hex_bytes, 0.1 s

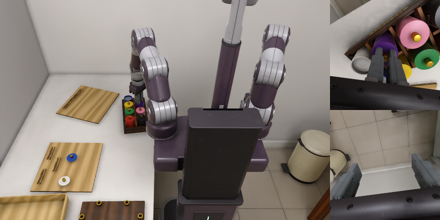R 457 960 1046, 0 100 0, -100 0 -1, 94. L -133 981 1172, 0 100 -1, -59 -1 -81, 12. Base. Camera 1072, 1 67 74, 100 -1 0

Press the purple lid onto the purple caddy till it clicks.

8008008008008008000008058047FD800800800FFF800800800
